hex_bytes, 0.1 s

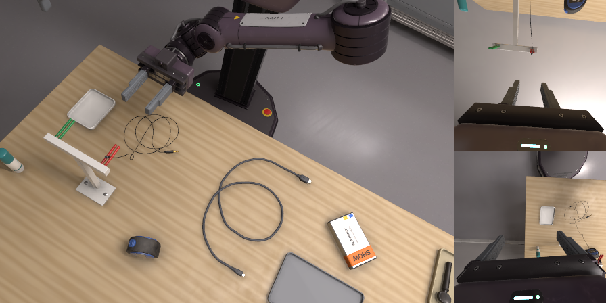R -344 502 552, 0 100 0, 93 0 -36, 110. L -97 564 365, -48 -5 -88, 88 0 -48, 44. Camera 823, 12 90 42, 99 -14 0

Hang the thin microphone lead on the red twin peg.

done
